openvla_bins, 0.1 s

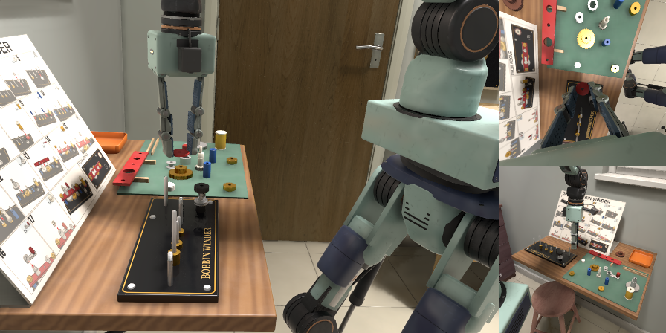R -121 -42 720, -7 93 36, 88 -11 45, 30. Base. Camera 1137, 7 -93 -35

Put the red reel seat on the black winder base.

124 135 120 129 125 126 47 128 128 128
